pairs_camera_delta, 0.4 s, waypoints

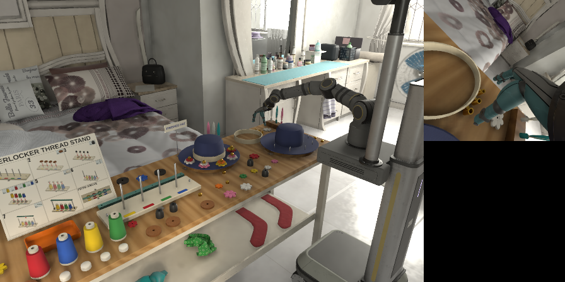R 295 -117 1992, 2 92 40, -64 -30 71, 81, tips 13 -9 104, 20 86 105, 5 87 105. Base. Camera 784, -2 -91 -40

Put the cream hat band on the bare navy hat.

position x=+2 y=+58 z=+22 rotation rx=+0.1 ry=+0.0 rz=+0.0 thumb thumb_x=+0 thumb_y=+0 thumb_z=+0 index index_x=+0 index_y=+1 index_z=+0 middle middle_x=+0 middle_y=-1 middle_z=+0 | base forward=+0 left=+0 turn_left=+0.0
